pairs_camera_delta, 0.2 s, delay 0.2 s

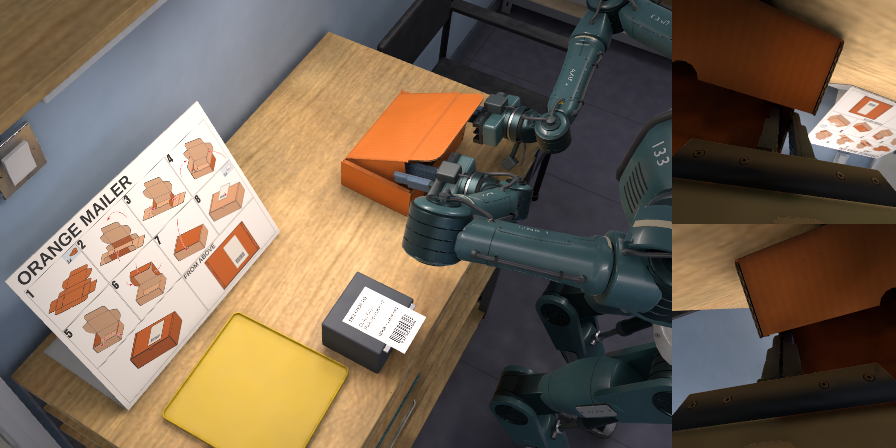R 229 -228 1468, -82 -29 50, -56 63 -54, 2. L 125 -94 1366, -85 -26 45, -47 76 -45, 14. Base. Camera 1143, 0 -59 -81

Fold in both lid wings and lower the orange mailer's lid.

R: position x=+0 y=+1 z=+1 rotation rx=+0.0 ry=-0.1 rz=+0.1 grip=-1 | L: position x=+25 y=+13 z=-22 rotation rx=-1.9 ry=+2.6 rz=-0.7 grip=+14 | base forward=+0 left=+0 turn_left=+0.0
